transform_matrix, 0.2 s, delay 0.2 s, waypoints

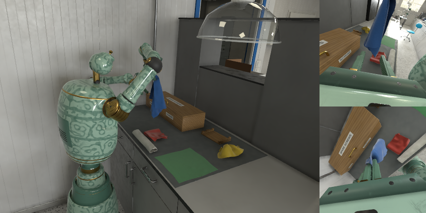R 479 -61 1290, 36 -6 -93, -74 -63 -25, 2. L 492 64 1151, 8 -94 -33, -100 -8 -1, 43. Base. Camera -532 -1219 1644, 64 69 -34, 74 -67 5
right matrix: 0.571 -0.736 0.364 0.479 -0.774 -0.631 -0.061 -0.061 0.275 -0.247 -0.929 1.290; gripper: 0.002
left matrix: 0.020 -0.997 0.078 0.492 -0.327 -0.080 -0.942 0.064 0.945 -0.007 -0.328 1.151; gripper: 0.043
base: 0.000 0.000 0.000

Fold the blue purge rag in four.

right matrix: 0.466 -0.810 0.355 0.480 -0.840 -0.531 -0.109 -0.061 0.277 -0.247 -0.928 1.290; gripper: 0.000
left matrix: 0.054 -0.984 0.171 0.486 -0.313 -0.179 -0.933 0.053 0.948 -0.003 -0.317 1.154
